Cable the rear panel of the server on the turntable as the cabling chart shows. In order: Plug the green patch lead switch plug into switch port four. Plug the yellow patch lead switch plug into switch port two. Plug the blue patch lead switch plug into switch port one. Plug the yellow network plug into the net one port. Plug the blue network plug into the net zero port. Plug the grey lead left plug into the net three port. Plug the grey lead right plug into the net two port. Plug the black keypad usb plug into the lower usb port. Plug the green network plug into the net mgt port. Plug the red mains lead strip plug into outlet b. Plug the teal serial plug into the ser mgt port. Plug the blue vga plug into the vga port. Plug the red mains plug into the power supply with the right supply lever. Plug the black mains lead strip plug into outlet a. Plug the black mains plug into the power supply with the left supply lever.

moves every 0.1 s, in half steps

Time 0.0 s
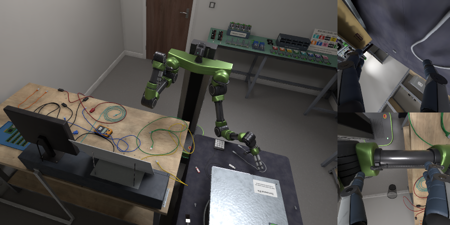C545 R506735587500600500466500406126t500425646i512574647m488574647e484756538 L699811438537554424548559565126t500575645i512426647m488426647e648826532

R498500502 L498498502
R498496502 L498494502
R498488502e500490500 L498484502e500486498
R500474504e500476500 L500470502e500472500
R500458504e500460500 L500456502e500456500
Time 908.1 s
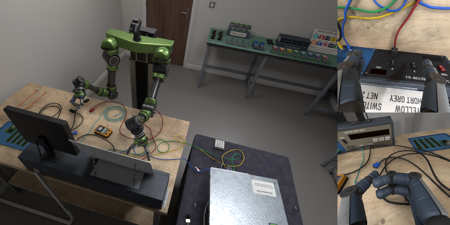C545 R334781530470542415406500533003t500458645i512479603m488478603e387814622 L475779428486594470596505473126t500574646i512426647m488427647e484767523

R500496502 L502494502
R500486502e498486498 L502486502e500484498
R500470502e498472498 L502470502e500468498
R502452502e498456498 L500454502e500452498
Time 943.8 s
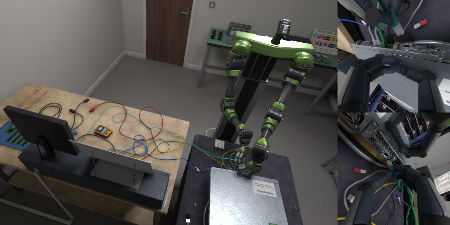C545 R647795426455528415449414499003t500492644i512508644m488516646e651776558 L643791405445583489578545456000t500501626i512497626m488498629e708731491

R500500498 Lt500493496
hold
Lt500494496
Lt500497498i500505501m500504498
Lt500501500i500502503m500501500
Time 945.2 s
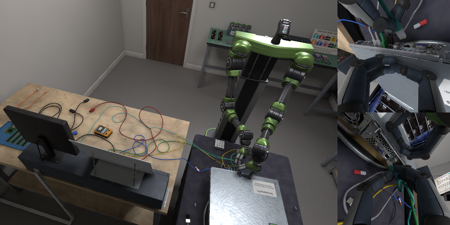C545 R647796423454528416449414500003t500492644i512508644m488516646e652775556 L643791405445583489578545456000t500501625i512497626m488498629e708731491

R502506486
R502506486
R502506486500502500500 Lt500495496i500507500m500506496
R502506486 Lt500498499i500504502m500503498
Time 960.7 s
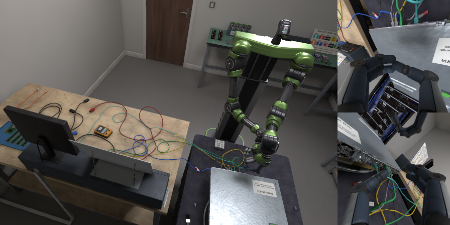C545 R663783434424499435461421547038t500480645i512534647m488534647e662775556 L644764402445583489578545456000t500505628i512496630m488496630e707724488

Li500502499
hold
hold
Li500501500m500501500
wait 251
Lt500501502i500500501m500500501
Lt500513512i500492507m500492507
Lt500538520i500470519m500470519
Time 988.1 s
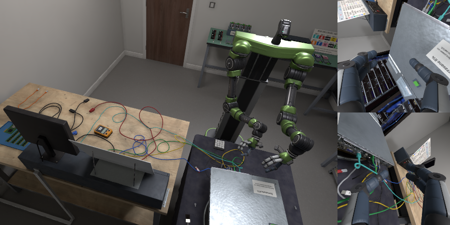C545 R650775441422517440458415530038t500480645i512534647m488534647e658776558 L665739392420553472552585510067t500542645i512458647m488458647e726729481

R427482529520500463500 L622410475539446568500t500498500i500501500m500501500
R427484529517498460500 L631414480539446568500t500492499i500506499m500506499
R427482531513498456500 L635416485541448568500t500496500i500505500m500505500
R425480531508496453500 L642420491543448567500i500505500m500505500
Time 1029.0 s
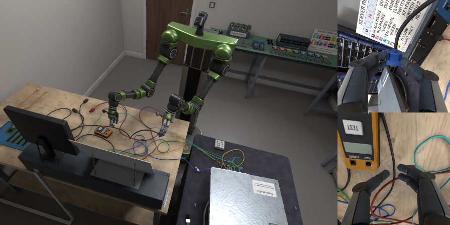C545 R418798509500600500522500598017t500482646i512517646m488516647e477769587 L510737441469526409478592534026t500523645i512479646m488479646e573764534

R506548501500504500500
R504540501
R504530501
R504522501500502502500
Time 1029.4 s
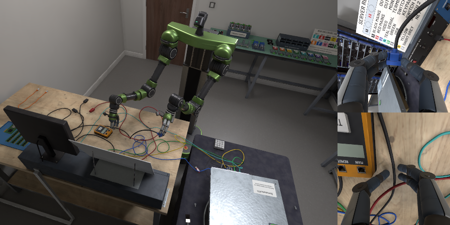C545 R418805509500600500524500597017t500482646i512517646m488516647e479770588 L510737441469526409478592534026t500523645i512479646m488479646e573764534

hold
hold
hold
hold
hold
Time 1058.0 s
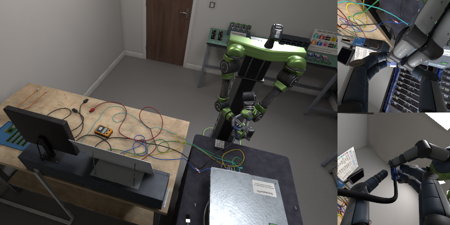C545 R641752474443421478560441555024t500479646i512521646m488520647e646788574 L641747474439557445576524440026t500523645i512479646m488479646e708779541

Rt500507499
R500494500t500507500m500495500
Rt500505500i500496501m500496501
R500496502t500505500m500496501
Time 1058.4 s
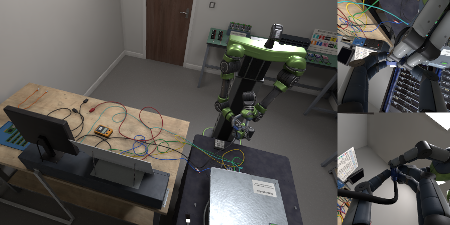C545 R641752474443421478560441555013t500486646i512517647m488515647e646788574 L641747474439557445576524440026t500523645i512479646m488479646e708779541

Rt500501499i500495500m500500499
Ri500494499m500500499
Ri500494499
Ri500494500
Rt500506498i500495498m500495499
Rt500518492i500486494m500486495
Rt500528485i500478489m500478490
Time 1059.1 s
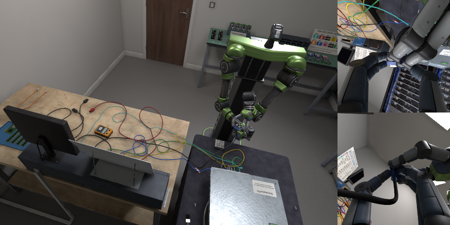C545 R641752474443421478560441555009t500487645i512513647m488514646e646788574 L641748474439557445576524440026t500523645i512479646m488479646e708779541

Rt500530482i500476487m500477488
Ri500476488m500477489
Rt500528483 Lt500478492i500518494m500519493
Lt500492498i500506498m500507498
Lt500501500i500499500m500499500
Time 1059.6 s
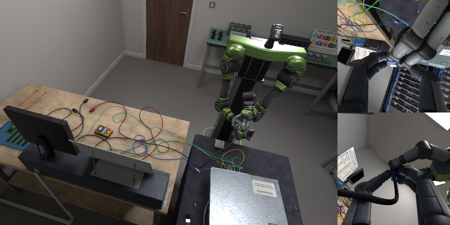C545 R641752474443421478560441555007t500488644i512512646m488513646e646788574 L641747474439557445576524440028t500524645i512479646m488479646e708779541

Lt500502500i500498500m500498500
Lt500503500i500497500m500497500
Lt500503500i500496500m500497500
Lt500507500i500493500m500493500
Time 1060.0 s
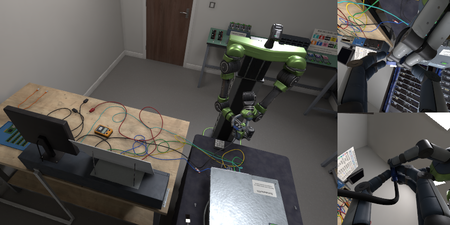C545 R641752474443421478560441555007t500488644i512512647m488513646e646788574 L641747474439557445576524440036t500528645i512475646m488475646e708779541

Lt500505500
hold
Lm500498500
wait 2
L502498504
L505494507
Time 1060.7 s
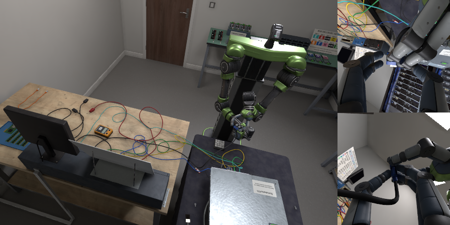C545 R641752474443421478560441555007t500488644i512512647m488513646e646788574 L641747474439557445576524440045t500532645i512470646m488470646e708779541

L511488511
L516476516
L520468518
L516472516
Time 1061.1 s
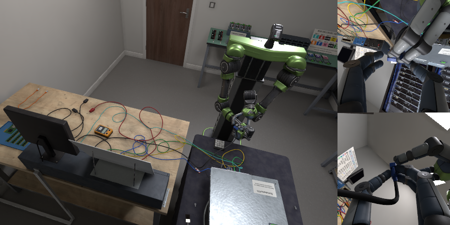C545 R641752474443421478560441555007t500488644i512512647m488513646e646788574 L643745475439557445576524440045t500532645i512470646m488470646e708778541

hold
hold
hold
hold
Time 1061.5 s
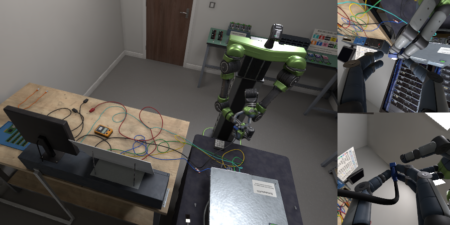C545 R641752474443421478560441555007t500488644i512512647m488513646e646788574 L644743477439557445576524440045t500532645i512470646m488470646e707778541

R500508500 L499470488t500496500i500503500m500504500
R500520496500500502500 L494448470498502500500i500504500m500505500
R513540490509500511500 L489440443502512500500t500495500
R530554482517498522500 L486456417508520499500t500495500i500504500m500505500
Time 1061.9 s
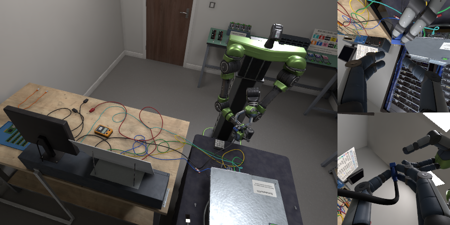C545 R642756473445420476562442553007t500488644i512512647m488513646e646788573 L642736471437557447575524438036t500527645i512473646m488474646e703775537

R556556479517494526500 L485498391521528491500t500496500i500504500m500504500
R574550479513490525500 L485540377534534484500t500496500m500504500
R580534476508488515500 L492570372545532476500t500496500i500504500m500504500
R573522473504488501500 L503584377551528474500t500496500m500504500
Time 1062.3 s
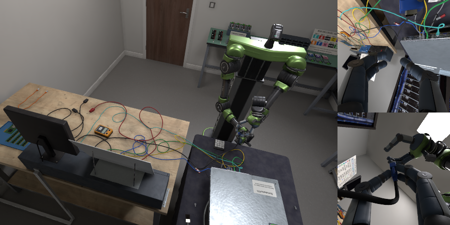C545 R653763469456416468566446552007t500488644i512512647m488513646e648788572 L639742453436571469566530431026t500522645i512478646m488479646e701767521

R560512466503490490500 L512588386553522475500t500496500i500504500m500504500
R547510458503492477500 L517586395552516477500t500496500m500504500
R534512445510496469500 L522582401546512480500t500496500i500504500m500504500
R524518433517498462500 L526580404542508483500t500496500m500504500
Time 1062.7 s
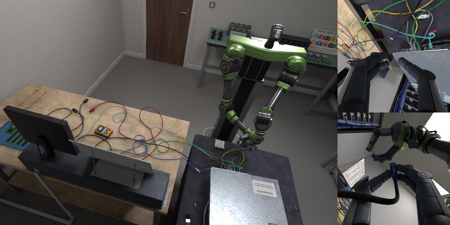C545 R660766461448423463557437552007t500489644i512512647m488513646e653785565 L642756436444583496564540435017t500517645i512482646m488484646e703757506

R516526417529500454500 L529580406537504487500t500496500i500504500m500504500
R513538406538500449500 L529582408531500490500t500496500m500504500
R514550398549500444500 L525582412521496493500t500496500i500504500m500504500
R519558393557496439500 L522582415514494496500t500496500m500505500
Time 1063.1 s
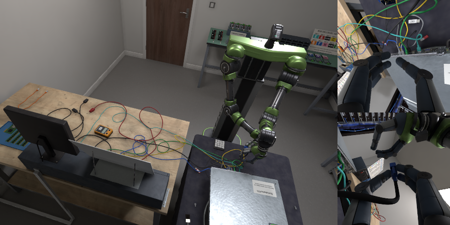C545 R661773446430449450537414536007t500489644i512512647m488513646e660781555 L646769421449585511566547442008t500512645i512486646m488488646e705747495

R525564394561490438500 L516578421506492499500t500496500i500504500m500505500
R532564397563484438500 L513572428500490502500t500496500m500505500
R529562410559478442500 L509562440494490503500t500496500i500504500m500505500
R523558425552476447500 L506552451492490503500t500496500m500504500
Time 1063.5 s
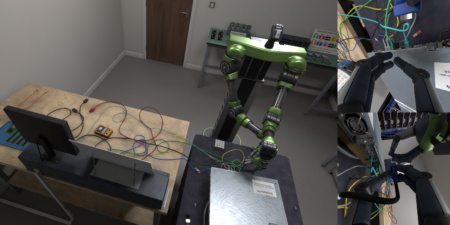C545 R666784430425492435505400507007t500489644i512513647m488513646e665774543 L648780410447585510568549445000t500508645i512489646m488494647e706740489

R505562439536480463500 L502538466i500504500
R484562452519488477500 L502524480494496501500i500504500
R469560463 L501512490i500504501
R465550474 Li500504501
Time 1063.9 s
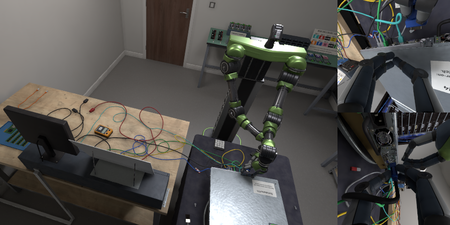C545 R664794421429509430493400495007t500489644i512513647m488513646e664771538 L648784406447584506569548446000t500506645i512494647m488495647e707738488

R472534485 L500514500t500493497i500504498m500506497
L500522502t500483491i500511493m500514493
L500530504t500482490i500512493m500515493
L500530504t500488493i500508496m500511495
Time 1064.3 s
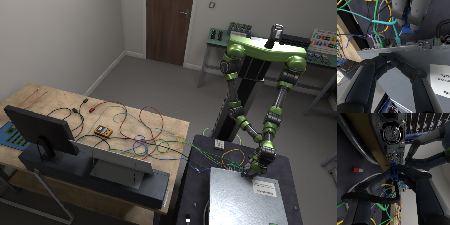C545 R661798420429509430492400494007t500489644i512513647m488513646e663771537 L648787405447584506569547445000t500502643i512496645m488498646e707738488

L500522504t500495498i500502499m500505498
Lt500501501i500498501m500501500
Lm500501500
Lt500491495i500507497m500510495
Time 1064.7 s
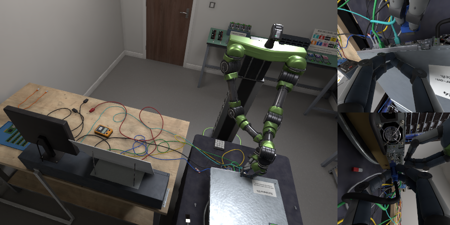C545 R661798420429509430492400494007t500489644i512513647m488513646e663770537 L648788405446584506569548445000t500501643i512494645m488495647e707738488

Lt500481488i500516493m500519490
Lt500476482i500521489m500523486
Lt500477484i500522490m500522487
Lt500480486i500521490
hold
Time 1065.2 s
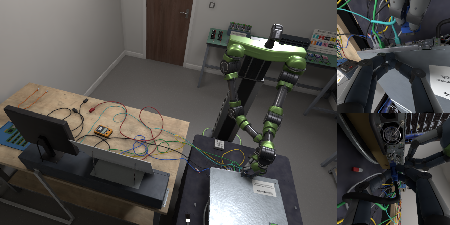C545 R661798420429509430492400494007t500489644i512513647m488513646e663770537 L648788405446584506569548446000t500497641i512495644m488500644e707738488

hold
R500498498
hold
Lt500485491i500517493m500516492
Lt500491495i500512496m500510495
Lt500497498i500507499m500505498
Lt500502501i500502501m500501500
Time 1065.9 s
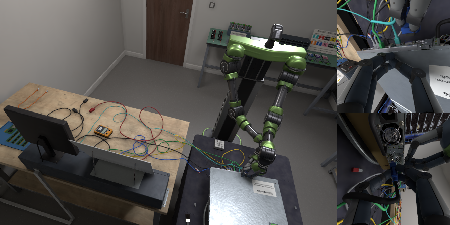C545 R661798420429509430492400494007t500489644i512513647m488513646e663770536 L648788405446584506569548446000t500498642i512494644m488499645e707738488

R498500500 Lt500506502i500499502m500498501
R494502499498498502500
R490504497499498504500 Lt500504501m500498500
R485504496499496504500 Lt500504501
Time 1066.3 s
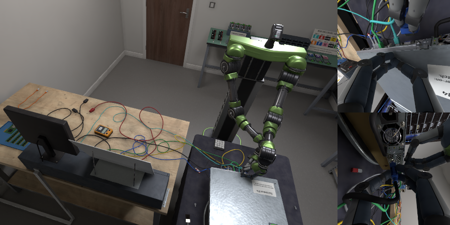C545 R661798419430508429494400495007t500489644i512513647m488513646e663770536 L649788405446584506569548446000t500501642i512492645m488498646e707738488

R485504494497496504500 Lm500497501
R487504496497496504500 Lt500504501
R492504497
Lt500504501i500502500m500497501
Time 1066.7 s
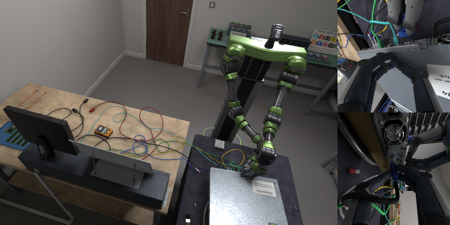C545 R659799418431506428496400496007t500489644i512513647m488513646e662771537 L648788405446584506569548446000t500502642i512492646m488498646e707738488

hold
Lt500504501
Lm500496501
hold
Lt500497499i500507499m500502499
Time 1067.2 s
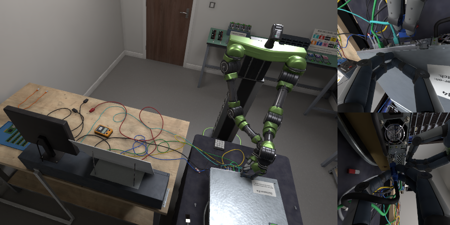C545 R658799418431505428496400496007t500489644i512513647m488513646e662771537 L648788405446584506569548446000t500503642i512492645m488496646e707738488

Lt500486492i500515494m500513493
R498498500 Lt500477485i500523489m500521488
R498496498 Lt500478486m500520488
R498494496498502498500 Lt500482489m500519489
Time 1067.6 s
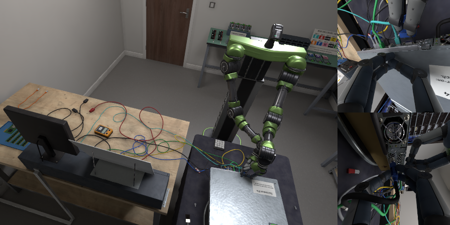C545 R658798418431505428496400496007t500489644i512513647m488513646e662771537 L648788405446584506569548445000t500496638i512495644m488499644e707738488

hold
hold
Lm500519489
L500500502500500500500
Lm500519490
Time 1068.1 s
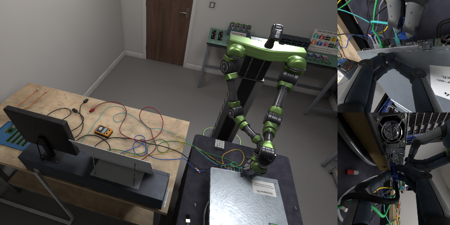C545 R658798418430505428496400497007t500489644i512513647m488513646e662771536 L648788405446584506569548446000t500496639i512495644m488499644e707738488

Li500519491m500518490
hold
Lt500485488
Lt500486489i500516491m500516491
Lt500492493i500512494m500511494
